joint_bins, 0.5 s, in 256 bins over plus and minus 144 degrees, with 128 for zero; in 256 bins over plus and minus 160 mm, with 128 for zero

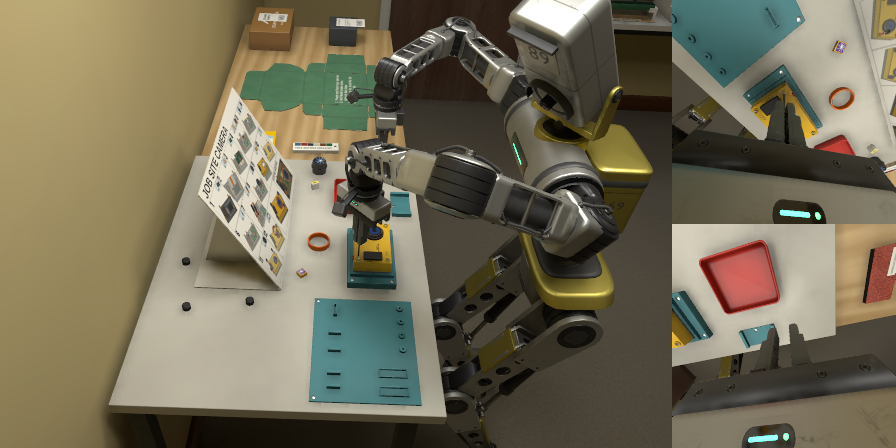R joints 103 69 -100 123 -85 89 -126, 360 -271 123, 0 0 -100, 0 -100 0, 16. L joints 122 19 -125 102 118 -64 110, 417 69 122, 0 0 -100, 68 -73 0, 2. Torso joints 377. Base. Camera 476 947 942, 0 -75 -67, -100 -3 4

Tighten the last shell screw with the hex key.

128 128 128 128 128 128 128 37 130 127 126 128 130 130 162 0 127 128 128 128
